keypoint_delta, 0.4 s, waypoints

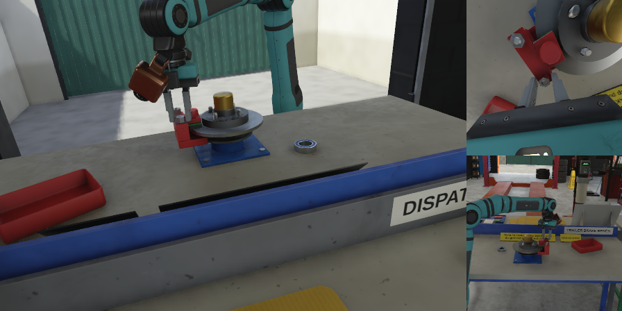R -150 246 783, 0 100 0, 100 0 -3, 29. Camera 371, -3 42 91, 100 8 0

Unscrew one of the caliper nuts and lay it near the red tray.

R500500500525501541475500458
